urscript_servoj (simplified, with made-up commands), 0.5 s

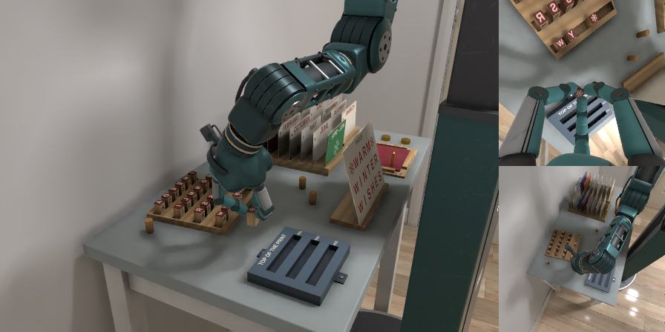R joints -89 13 78 -34 -86 -139, 159 325 84, 9 -41 -91, -76 -62 20, 15, tips 0 -18 152, 11 6 151, -14 8 152. Torso joints 825. Base. Camera -238 854 472, 55 -72 -43, -80 -60 -1
servoj([-1.5589, 0.2324, 1.3666, -0.5916, -1.5004, -2.4335])
rq_move(230)
set_thumb([0.000, -0.018, 0.152])
set_index([0.011, 0.006, 0.151])
set_middle([-0.014, 0.008, 0.152])
set_torso([0.825])
set_base([0.000, 0.000, 0.0000])

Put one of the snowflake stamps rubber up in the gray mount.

servoj([-1.7298, 0.4481, 1.0031, -0.5962, -1.5145, -2.1727])
rq_move(237)
set_thumb([0.000, -0.016, 0.151])
set_index([0.011, 0.006, 0.150])
set_middle([-0.011, 0.006, 0.150])
set_base([0.000, 0.000, -0.0003])
